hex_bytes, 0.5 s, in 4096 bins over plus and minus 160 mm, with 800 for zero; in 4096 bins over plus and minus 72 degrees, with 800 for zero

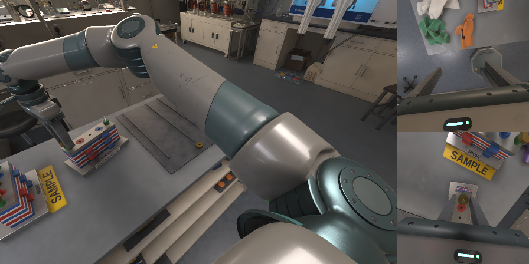R -456 432 418, 0 100 0, -87 0 50, 39. L -499 189 -102, 1 100 0, 73 -1 69, 128. Base. Head -43 42. Camera 570, 0 68 74, 100 0 0

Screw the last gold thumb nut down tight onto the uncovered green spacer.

7FE8026FE8028007E4ABB800800800800800800000800800800800800
